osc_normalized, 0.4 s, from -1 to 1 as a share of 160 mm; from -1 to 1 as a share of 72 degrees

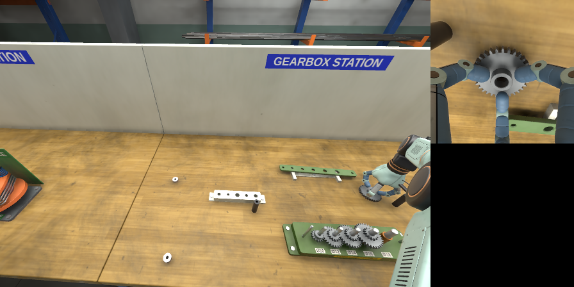R 495 -425 16, 0 0 -100, 38 93 0, 35, tips 0 -25 132, 22 13 132, -22 13 132. Base. Camera 58 215 646, 75 4 -66, 6 -100 0

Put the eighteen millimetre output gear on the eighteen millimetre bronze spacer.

[0.001, -0.001, -0.018, 0.000, 0.000, 0.000, 0.60, 0.000, 0.041, -0.001, -0.027, -0.015, -0.003, 0.028, -0.014, -0.003, 0.000, 0.000, 0.000]
